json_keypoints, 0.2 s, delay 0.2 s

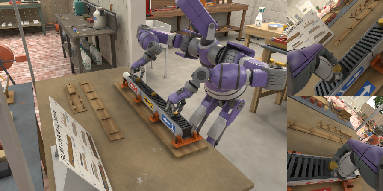R 451 -202 131, 0 -1 -100, 83 -55 1, 16, tips 10 29 124, 22 62 125, 8 59 124, -10 43 56. L 497 241 132, 0 0 -100, -93 38 0, 17, tips 21 -29 124, 24 -64 126, 7 -59 125, -10 -43 56. Base. Camera 1104 971 728, -45 -76 -47, -86 51 0
{"right": {"points": [451.0, -200.7, 251.2, 436.1, -191.9, 131.1, 466.4, -212.0, 131.4], "thumb": [9.6, 29.0, 123.6], "index": [21.7, 61.5, 125.1], "middle": [7.7, 59.1, 124.2], "ring": [-10.1, 42.7, 56.0]}, "left": {"points": [497.7, 240.8, 251.6, 479.9, 247.9, 131.7, 514.4, 233.9, 131.5], "thumb": [20.7, -29.2, 123.9], "index": [23.7, -63.8, 125.7], "middle": [6.5, -59.1, 124.9], "ring": [-9.8, -42.6, 55.8]}, "base": [0.0, 0.0, 0.000]}

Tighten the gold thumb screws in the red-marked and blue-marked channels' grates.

{"right": {"points": [451.3, -198.7, 254.3, 434.9, -188.2, 134.1, 468.2, -210.7, 134.4], "thumb": [9.7, 26.4, 123.6], "index": [21.8, 62.9, 125.1], "middle": [7.5, 60.6, 124.1], "ring": [-10.1, 42.2, 56.1]}, "left": {"points": [496.5, 239.0, 254.3, 476.8, 246.8, 134.4, 514.7, 231.1, 134.2], "thumb": [21.7, -28.0, 123.9], "index": [23.6, -66.8, 126.1], "middle": [6.8, -61.6, 125.2], "ring": [-9.8, -42.2, 55.8]}, "base": [-0.1, 0.1, 0.000]}
